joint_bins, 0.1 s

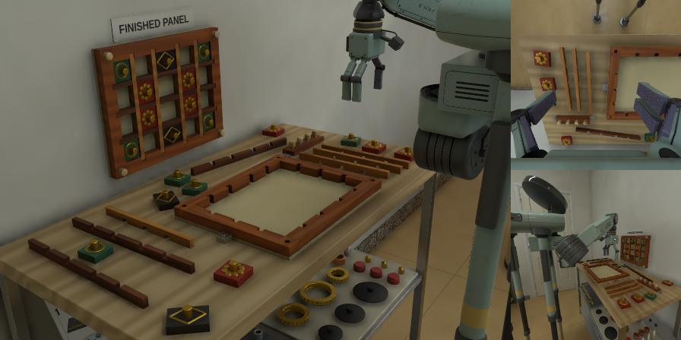R joints 96 106 -52 121 -54 112 -143, 498 -164 214, 0 0 -100, 0 100 0, 120. Torso joints 619. Base. Camera -95 995 548, 58 -72 -38, -79 -62 -3

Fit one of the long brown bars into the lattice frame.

128 128 128 128 128 128 128 255 128 131 128 129
